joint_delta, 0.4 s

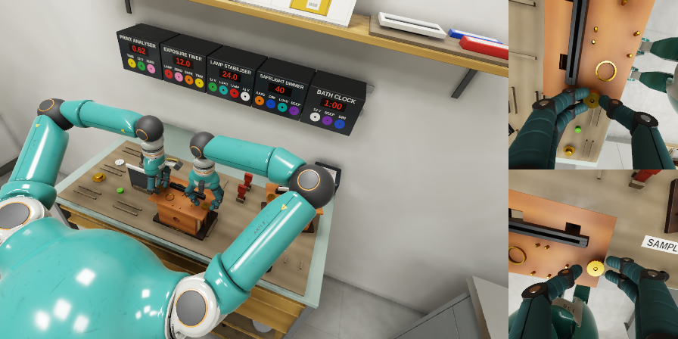R joints 153 63 -100 120 123 -77 155, 385 -84 156, 1 -1 -100, 26 -97 1, 33, tips 0 -25 145, 12 26 147, -12 25 146. L joints 126 60 -67 120 -68 96 -81, 386 80 151, 1 0 -100, -99 -14 -1, 12, tips 0 16 144, 12 -14 145, -12 -14 145. Torso joints 379. Base. Camera -101 -327 823, 72 15 -68, 32 -94 13

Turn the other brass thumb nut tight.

R448510552509474477155499t500500500i500498500m500500500 L501499501498502502495488t500466479i500527486m500527486
